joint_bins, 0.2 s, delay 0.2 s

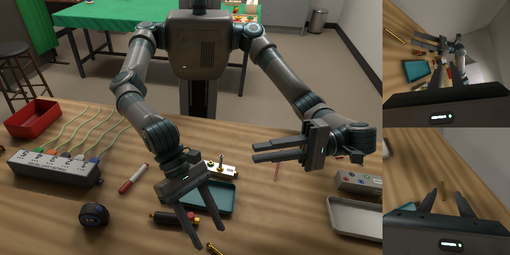R joints 84 3 -66 39 -106 58 -10, 932 44 870, 51 45 -73, 66 -75 0, 60. L joints 64 29 -26 61 -61 79 16, 780 164 996, 14 -99 -10, -18 -12 98, 23. Torso joints 530. Camera 1223 17 1435, -77 -4 -63, -4 100 0

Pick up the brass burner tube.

125 122 129 116 131 123 116 70 128 128 128 128 128 128 128 45 128
